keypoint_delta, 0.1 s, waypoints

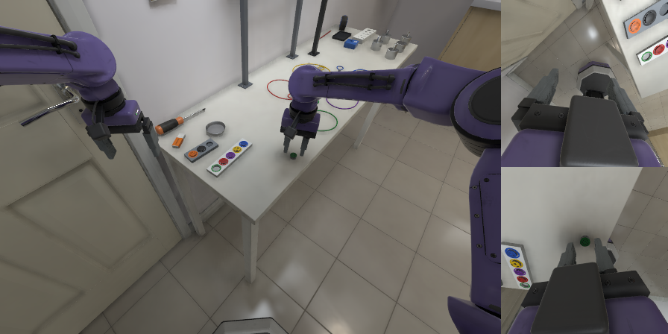R 132 487 481, 0 100 0, 96 0 -28, 38. L -277 386 375, 0 100 0, 100 0 7, 94. Camera 525, 0 77 64, 100 0 0

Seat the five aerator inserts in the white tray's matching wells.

R500502500
